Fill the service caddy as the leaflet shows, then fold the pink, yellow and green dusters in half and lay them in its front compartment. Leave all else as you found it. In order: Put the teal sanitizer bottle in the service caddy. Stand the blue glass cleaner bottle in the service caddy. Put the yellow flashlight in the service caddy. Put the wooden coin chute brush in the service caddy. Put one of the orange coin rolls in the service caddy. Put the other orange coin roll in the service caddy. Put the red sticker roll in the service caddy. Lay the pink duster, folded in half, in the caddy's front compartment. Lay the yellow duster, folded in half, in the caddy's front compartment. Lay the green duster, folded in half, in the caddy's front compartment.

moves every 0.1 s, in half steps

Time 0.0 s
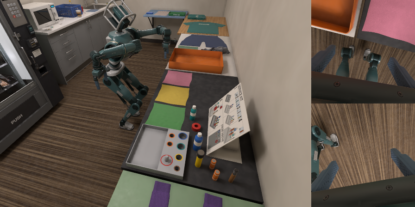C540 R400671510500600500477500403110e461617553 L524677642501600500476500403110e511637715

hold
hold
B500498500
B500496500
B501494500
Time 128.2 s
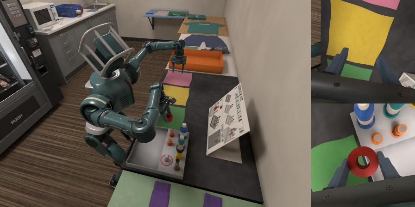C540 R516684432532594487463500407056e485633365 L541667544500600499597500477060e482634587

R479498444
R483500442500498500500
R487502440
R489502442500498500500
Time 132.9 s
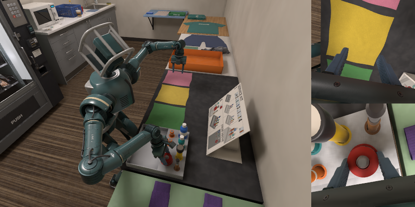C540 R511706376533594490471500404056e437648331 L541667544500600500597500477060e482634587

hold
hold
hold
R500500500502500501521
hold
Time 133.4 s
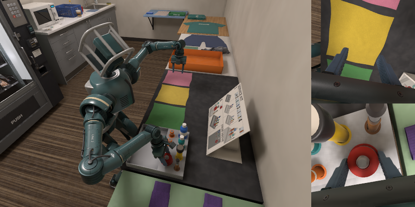C540 R511706376533594490471500404065e437648331 L541667544500600500597500477060e482634587

R500500500500500500500
hold
hold
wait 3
R498494499 L498502496
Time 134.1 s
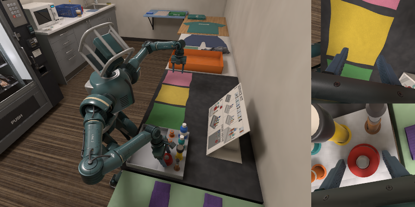C540 R511706376533594490471500404077e437648331 L541667544500600500597500477060e482634587

R497486500 L497502490
R497480500 L496502485
R494474501 L496502482
R493466502 L496504479499500502500
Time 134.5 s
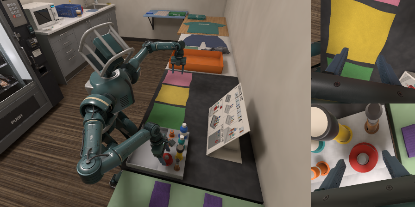C540 R510701376533594490471500404077e436647331 L540668540500600499597500476060e483633586

R492462501 L495504474
R489456502 L492504467
R485452506500500500497 L490506463
R481452508 L492506464497500500500
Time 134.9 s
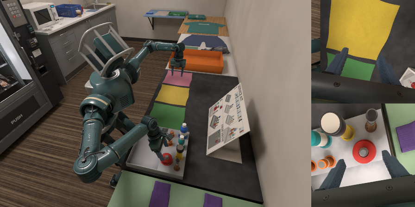C540 R507691377533594490471500404074e435645330 L538669533500600499597500476060e485631585

R478452509500500500495 L492506464497500500497
R477452510 L493506462
R478458513 L492506461
R485470516503510502500 L492506461497500500500
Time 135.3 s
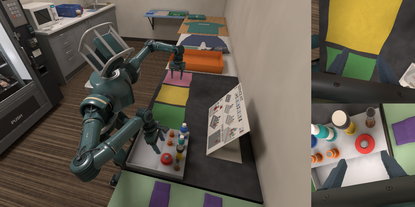C540 R502681380533594490470501405071e433642330 L536670525499600498597500477057e487629583

R494482521506522505497e525484506 L492506461
R502494521508528506500e533482510 L493506462497500500500e512484487
R505500524508530506500 L492506464e511480486
R505500524510530507500 L490506463
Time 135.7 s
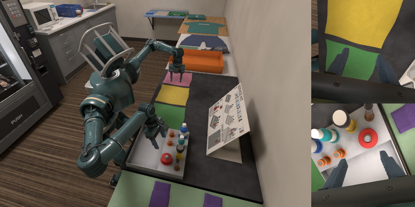C540 R503680384528595489453504412068e440639332 L535672518499600496597500477057e490626580

R506500525511528506497 L492508461497500500500
R506500525509528504500 L493506462
R505500524508530506500 L492506464499500502497
R505500524508528506500 L490506463499500502497
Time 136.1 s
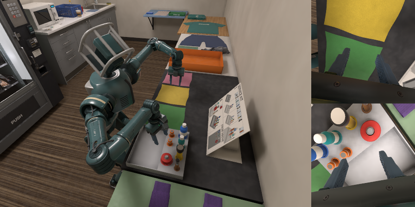C540 R504680389521597490434507425065e447637335 L533673509499600495597500477054e494623576

R505500524509528504497 L490506463497500500500
R504500525509528504500 L493506462
R504500525508528506500 L493506462
R506500525508528506500 L493506462
